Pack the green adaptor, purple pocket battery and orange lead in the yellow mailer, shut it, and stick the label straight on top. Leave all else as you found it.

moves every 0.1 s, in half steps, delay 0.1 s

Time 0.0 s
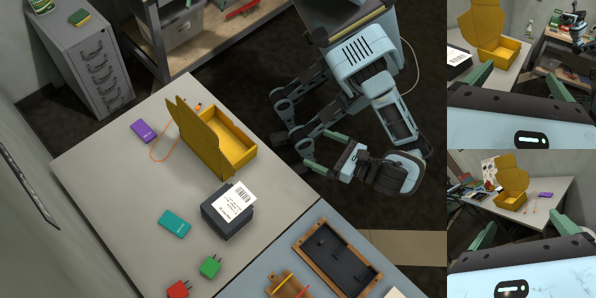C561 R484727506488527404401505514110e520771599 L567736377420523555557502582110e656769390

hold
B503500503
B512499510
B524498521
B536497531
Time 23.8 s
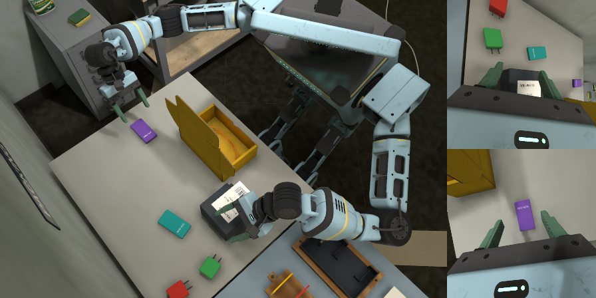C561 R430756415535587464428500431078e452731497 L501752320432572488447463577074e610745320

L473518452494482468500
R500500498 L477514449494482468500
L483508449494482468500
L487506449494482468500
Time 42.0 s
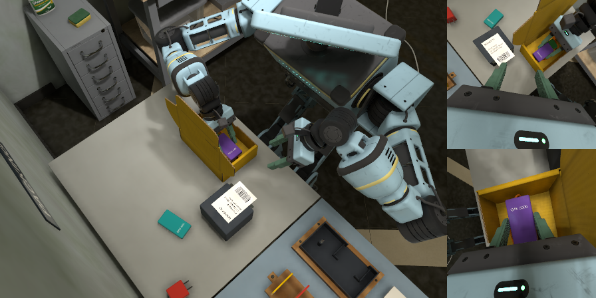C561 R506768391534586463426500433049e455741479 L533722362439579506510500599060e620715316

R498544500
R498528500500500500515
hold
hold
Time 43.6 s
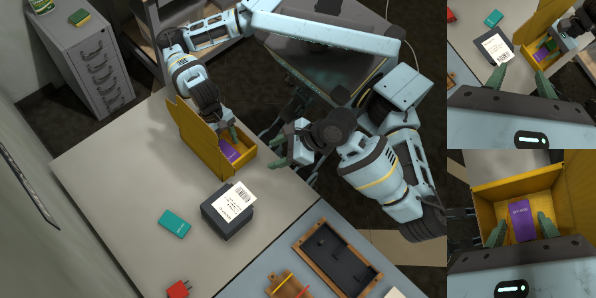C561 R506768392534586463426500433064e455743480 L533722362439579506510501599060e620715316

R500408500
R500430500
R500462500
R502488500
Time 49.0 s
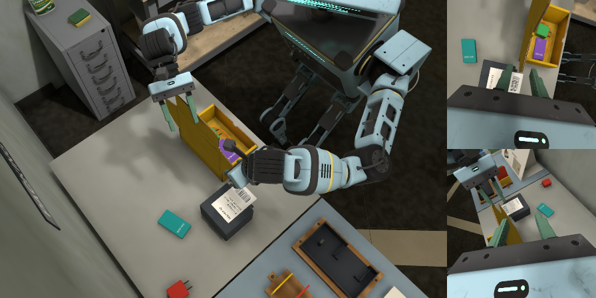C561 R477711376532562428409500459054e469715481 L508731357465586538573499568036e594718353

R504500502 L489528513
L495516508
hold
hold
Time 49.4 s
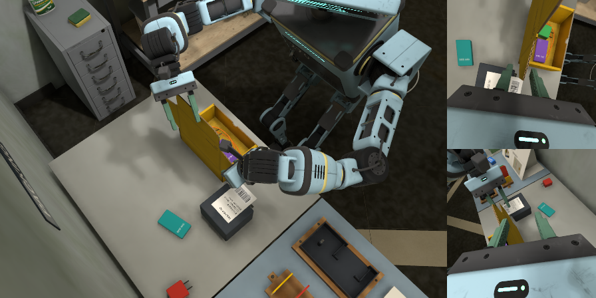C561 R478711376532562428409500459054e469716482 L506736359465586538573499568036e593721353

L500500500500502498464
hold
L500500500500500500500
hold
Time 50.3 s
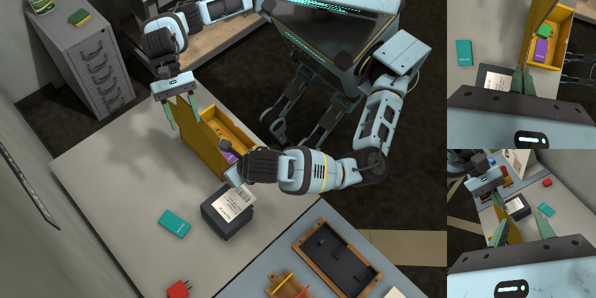C561 R478711376532561428409500459054e469716482 L506736359466586538573499568002e593721353

R519502515504496502500
R525506518506494502500
R529512522508492504500
R529520522510490505500
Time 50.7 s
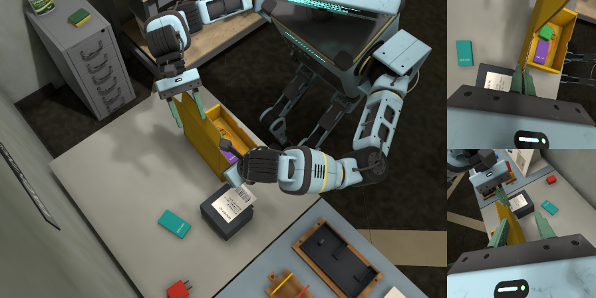C561 R482711379533564431410500456054e468716483 L506736359466586538574499568002e593721353

R529530522512488505500
R527540520512488507500
R521548515512488507500
R513550509512488507500
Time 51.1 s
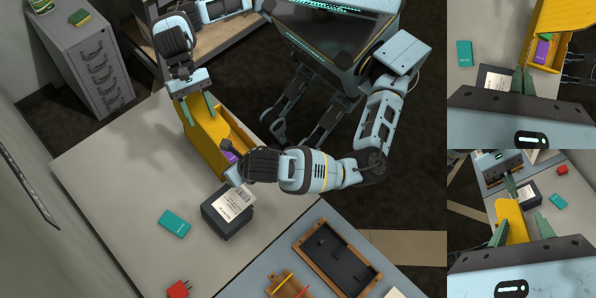C561 R489717383536570438414500450054e468717484 L506736359465586538574500568002e593721353

R508550505512488507500
R504544502510488507500
R502536498506488506497
R502532496506488506500
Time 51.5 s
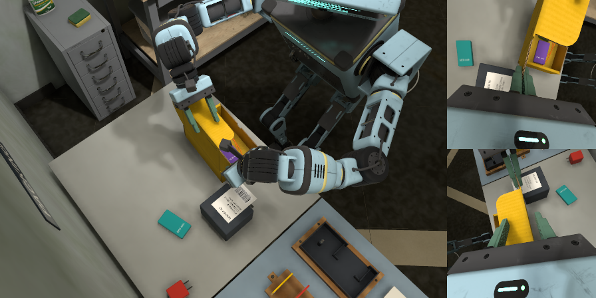C561 R491725384538576447418500442054e468719482 L506736359466586538574499568002e593721353

R500530496506488506492
R500528494506488506500
R496528492506488506493
R494524492504492506500
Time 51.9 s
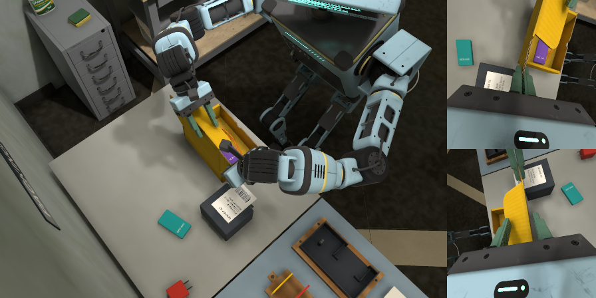C561 R491730384540579454424501435040e470720479 L506736359466586538573499568002e593721353

R494522492504496506491
R494520494
R494514492502500502486
R494512494
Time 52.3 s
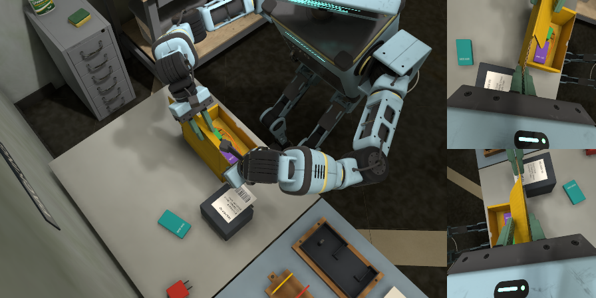C561 R490734382539581457426500433025e472719477 L506736359466586538573499568002e593721353

R498510496500500502500
hold
hold
hold
R502486504496506496537
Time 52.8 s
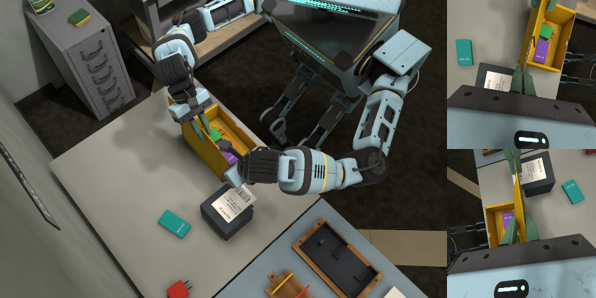C561 R490734382539582457426500433017e472720477 L506736359466586538573499568002e593721353

R505466510492512495540
R499448514490516493534
R489442517490520493496
R468444534
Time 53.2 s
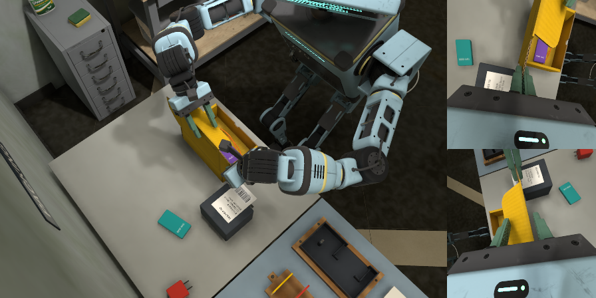C561 R490728384538578450421500439054e470719481 L506736359466586538573498568002e593721353

R447452555500502500500
R434472566506494502500
R428494571510488503500
R426510571510488505500
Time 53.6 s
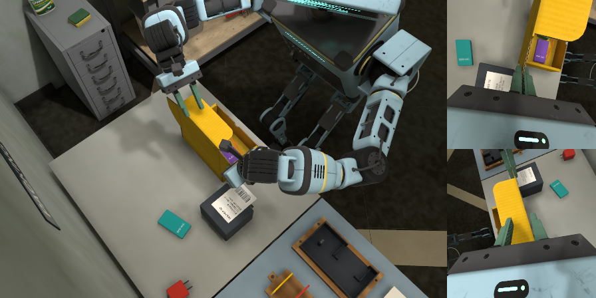C561 R480718394537577448419500442036e465715489 L506736359466586538573499568002e593721353

R426522571510490507500
R430536568511490509500
R434544564509492509500
R445540551506494508500
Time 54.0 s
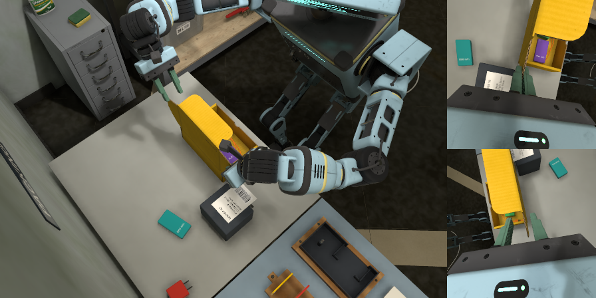C561 R464723409536583457424500435036e462715498 L506736359466586538573498568002e593721353

R458528539504496506500
R479514519
R492504506
R500500500500498500500
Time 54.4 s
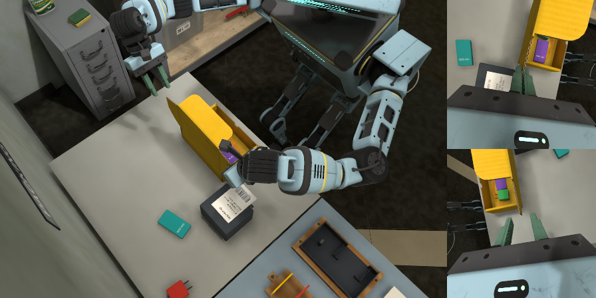C561 R455729418534586461426499433036e460718504 L506736359466586538573498568002e593721353

hold
hold
hold
hold
R508516496
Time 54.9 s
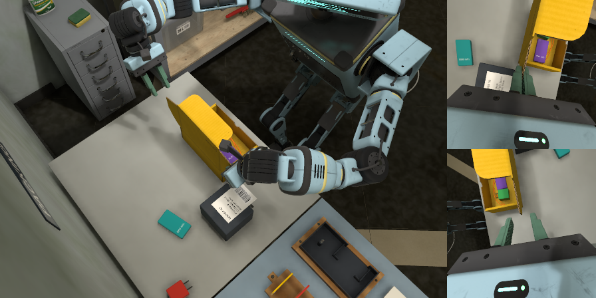C561 R455729418535586461426499432036e460718503 L506736359466586538573499568002e593721353

R515530489502500498500
R517538487
R517536485
R515534485
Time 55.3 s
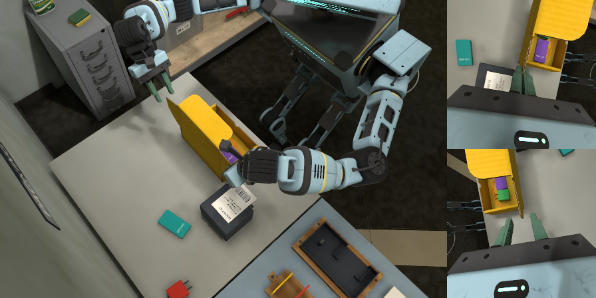C561 R458735416535586462426501432036e460721503 L506736359466586538573498568002e593721353

R513530487
R508518494
hold
hold
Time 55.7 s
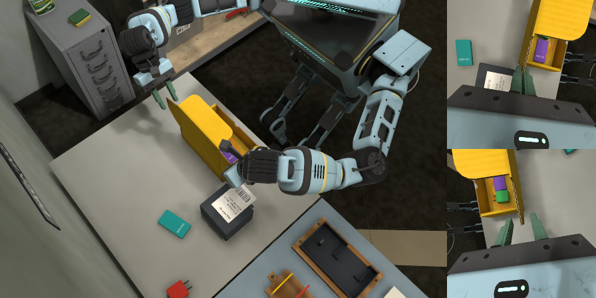C561 R460740414535585462426501432036e460724503 L506736359466586538573498568002e593721353

R498500500500500500464
hold
R500500500
hold
hold
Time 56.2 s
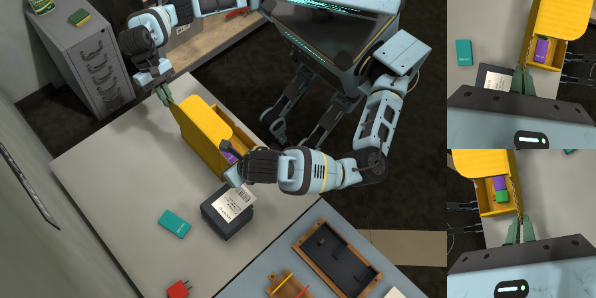C561 R460740414535586462426501432003e460724503 L506736359466586538573499568002e593721353

hold
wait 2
R504500502500508500500 L502500502500490500500
R506500504500518500500 L504500506500482500500
R510500507500528500500 L507500510502474500500
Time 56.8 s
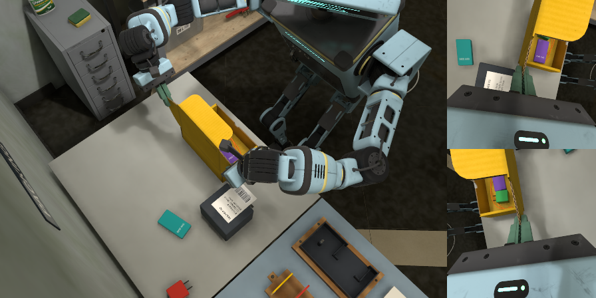C561 R460740414535586462425501434002e460724503 L506736359465586537571499570002e594721353

R512500507500534500500 L509500511502468500500
R514500507500536500500 L509500513502466500500
R514500507500536500500 L507500514502466500500e531496490
R514500505500536500500 L507500514502466500500e526498492
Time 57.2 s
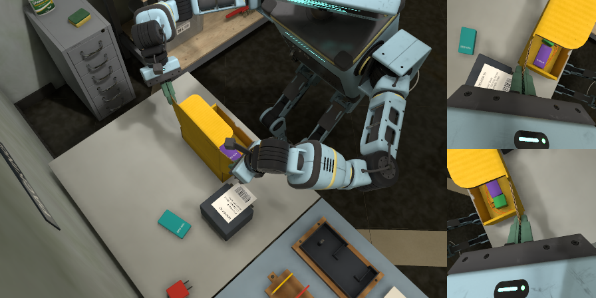C561 R462740416524586454411501454002e459726510 L508736361457586528554499584002e600723351

R514500503500536500500 L507502514502466500500e520502495
R514500503502536500500 L505502516502466500500e520496495
R514502503502536500500 L503502516502466500500e512498497
R514502501502536500500 L503502516502466500500e510496497
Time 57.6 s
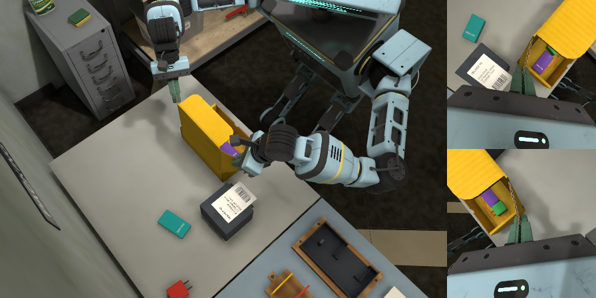C561 R466740417511586449402501480002e458726515 L509736364451585516530499595002e606722349

R514502501502536500500 L503502516502466500500e502496500
R516502501500536500500 L503502516500466502500e500498500
R516502499500536500500 L501504516500466502500
R516502499500536502500 L501504516500466504500
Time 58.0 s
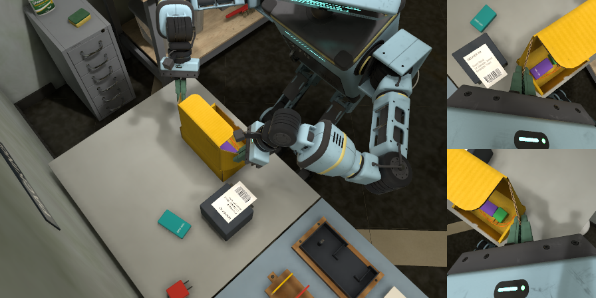C561 R469740417496585448400500507002e458725516 L510736367447585502504500600002e607721349

R516502499498536502500 L501504518498468504500
R518506499496534502500e501490486 L501506518498468506500
R518506499496534504500 L501508520496468508500
R520506499494534504500 L501508520497468510500
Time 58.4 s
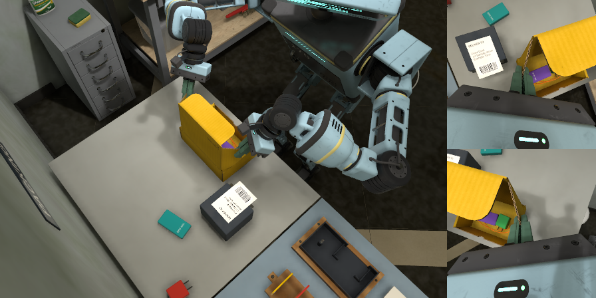C561 R473741417480583448406498533002e458724513 L510736371446583487478501598002e605720349

R518508499494534504500 L501510520497470510500
R518510499490534507500 L501512518495470512500
R518512501489532509500 L501514520493472514500
R520514501487530511500 L503516520493474516500
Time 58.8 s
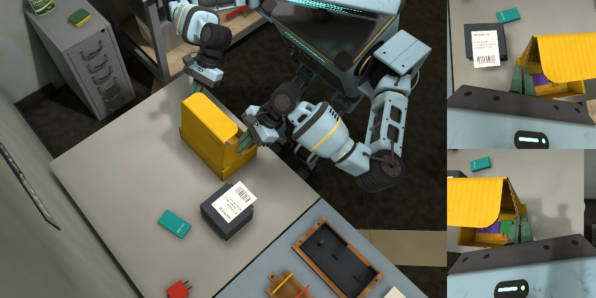C561 R477742417462578449418497557002e459724508 L511738375444577470455502589002e602721350

R520516501485526511500 L505518518493476518500
R518518503481522515500e507500478 L507522518489480523500
R518520505479518517500e503490486 L507526516487484525500
R514522507479512521500e503488488 L509528513485490523500
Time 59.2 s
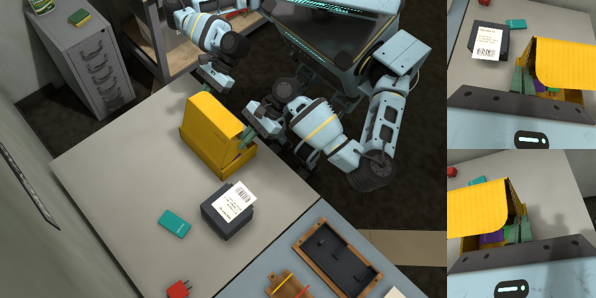C561 R481745417445565448431499572002e461725502 L512740379439564453439501579002e598724351

R513524509481504523500e502490494 L511528511483496523500
R510522507483500521500e500486494 L511526509485500519500e508520500
R506516506489500517500e502482492 L508520505491502511500e508502498
R504508504e502488494 L504512502496502504500e504494498
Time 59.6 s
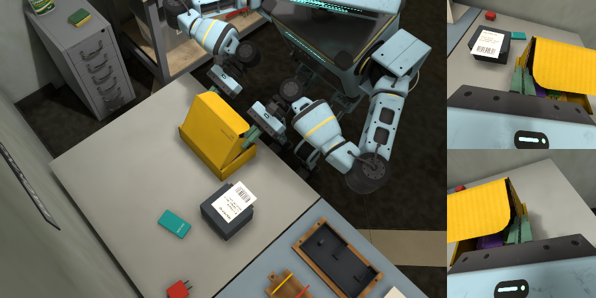C561 R484750419433546441434501575002e461723501 L514745382431544443436499577002e598729352

R502502500500500502500e502496496
R500502500e500496498
Re500500500
hold
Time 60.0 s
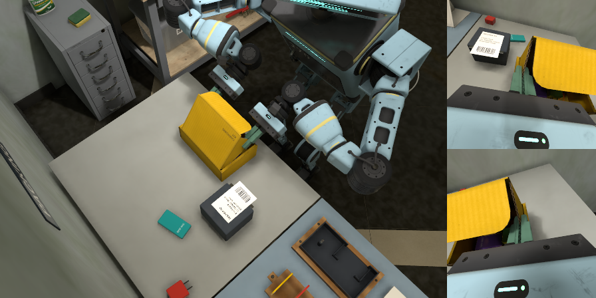C561 R485750420432542440434500575002e461721500 L515746382429541442436499577002e598728352

hold
R500502498500500500518
hold
hold
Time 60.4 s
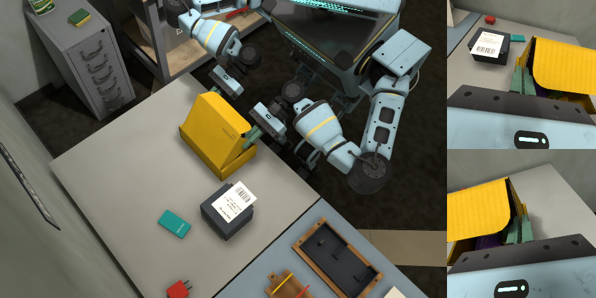C561 R485751420432542440434500575012e461721500 L515746382429541442436499577002e599728352

hold
R500500500502500500500
R502504504506500494500e500482500
R505510510511500485500e500468504
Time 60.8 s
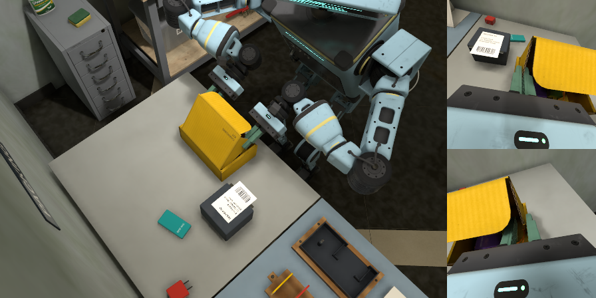C561 R485751420432543441434500575020e461721500 L515746382429541442436499577002e599728352

R509514513517502479500e498476506
R511518517522500475500
R509518521524496474500
R504510526521490477500
